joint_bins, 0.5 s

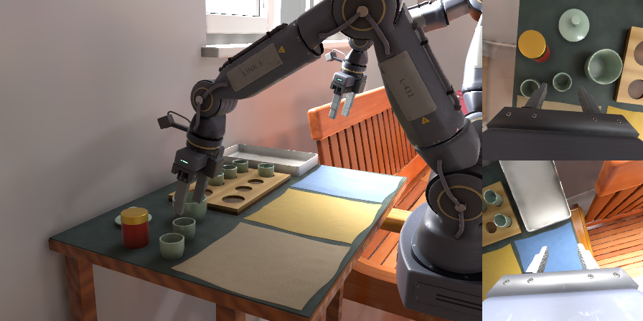R joints -4 4 -6 104 -26 58 21, 437 -308 183, 25 -6 -97, -25 -97 -1, 58. L joints 0 28 -9 92 -20 43 4, 549 304 82, 28 1 -96, 5 -100 0, 62. Torso joints 383. Base. Camera 31 1024 411, 47 -84 -27, -87 -49 0

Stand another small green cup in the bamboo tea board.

128 128 128 128 128 128 128 134 128 135 126 128 127 123 131 143 128 128 128 128
